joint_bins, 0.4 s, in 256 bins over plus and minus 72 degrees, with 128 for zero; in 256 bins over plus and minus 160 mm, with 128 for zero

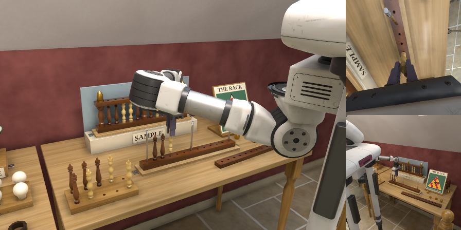R joints -32 103 98 102 79 80 45, 725 -159 149, 1 0 -100, -92 39 -1, 16. Torso joints 633. Base. Camera 81 684 635, 56 -74 -36, -79 -61 3

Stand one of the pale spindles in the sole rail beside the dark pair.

128 126 130 129 130 126 128 0 128 128 128 128
